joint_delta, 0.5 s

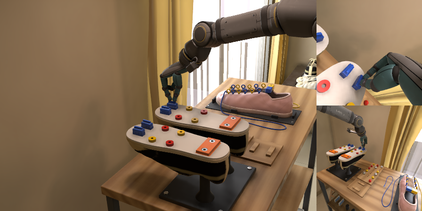R joints -28 39 -40 78 39 37 -22, 639 30 192, 1 0 -100, 100 1 1, 0, tips 13 32 105, 14 46 106, 5 36 62. Torso joints 584. Base. Camera 142 851 612, 50 -76 -42, -85 -53 -6

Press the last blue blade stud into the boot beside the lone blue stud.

R510519515503510483491501t500500500i499501500m500500500 T499 B500500500
